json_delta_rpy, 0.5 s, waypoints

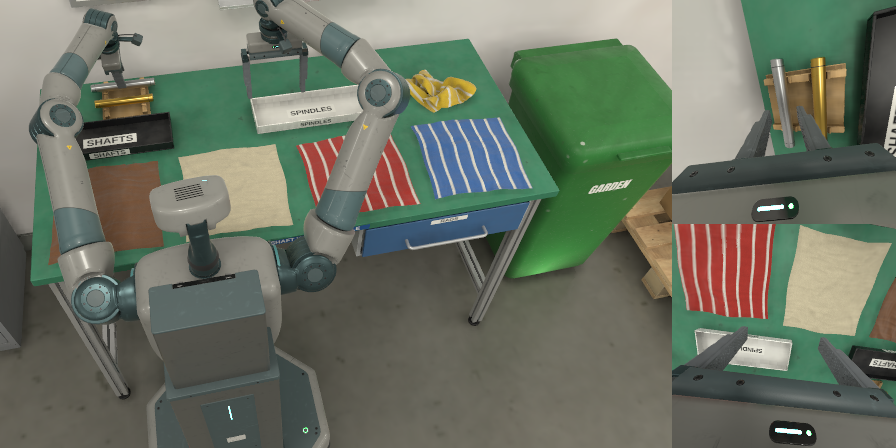R 529 -244 1107, 0 0 -100, 0 100 0, 128. L 863 176 939, 34 0 -94, -94 0 -34, 46. Base. Camera -721 -50 2195, 58 -18 -80, -23 -97 5

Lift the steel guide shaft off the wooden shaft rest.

{"right": {"position": {"x": 0.0, "y": -0.2, "z": -0.1}}, "left": {"position": {"x": 16.2, "y": -1.5, "z": -46.2}, "rotation": {"roll": -0.1, "pitch": -0.1, "yaw": 0.0}}}
